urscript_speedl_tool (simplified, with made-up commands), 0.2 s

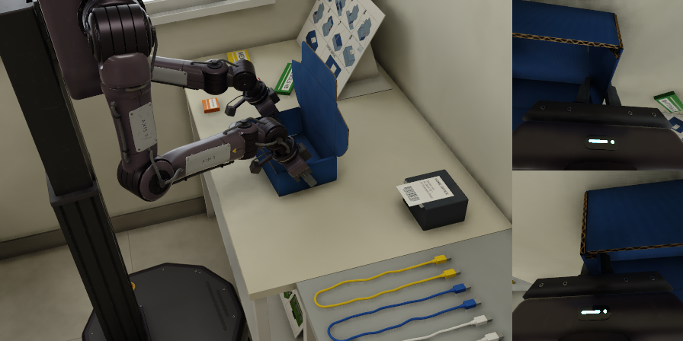R 59 1073 1224, 45 88 15, -32 0 95, 9. L -18 1048 1448, 40 90 14, -34 0 94, 25. Base. Camera 1099, -5 64 76, 100 8 0

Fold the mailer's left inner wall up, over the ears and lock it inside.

right: speedl(in_tool([0.001, 0.000, -0.003, 0.00, 0.00, 0.00]), a=5)
right: rq_move(237)
left: speedl(in_tool([-0.004, 0.033, 0.037, 0.01, -0.23, 0.01]), a=5)
left: rq_move(224)
set_base([0.000, 0.000, 0.00])
